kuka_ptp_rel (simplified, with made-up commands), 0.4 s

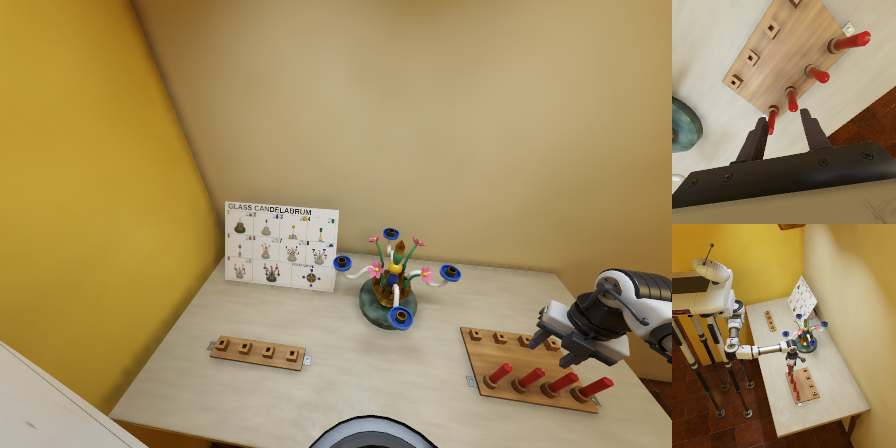R joints 92 96 -92 103 -84 86 -148, 623 -323 959, 0 1 -100, -36 -93 -1, 45. Torso joints 680. Base. Camera 250 32 1484, 73 29 -62, 37 -93 0

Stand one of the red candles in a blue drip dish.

PTP_REL {A1 1.45, A2 -1.22, A3 -1.58, A4 0.69, A5 -1.60, A6 -1.33, A7 -0.81}
